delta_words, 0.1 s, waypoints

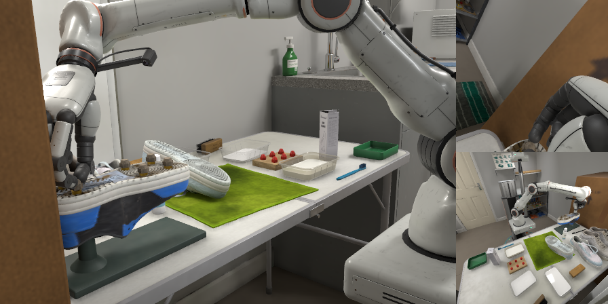R -243 213 647, -2 99 -12, -11 -12 -99, 3, tips 25 48 155, 26 81 157, 9 62 98, -14 58 87, -31 57 79. Base. Camera 1072, -1 24 97, 100 3 0

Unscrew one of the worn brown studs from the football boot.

R left 1 down 1 near 1 ccw 16 tipright 1 close 3t500506497i500497499m500500499r500500500l501500499 B500501500
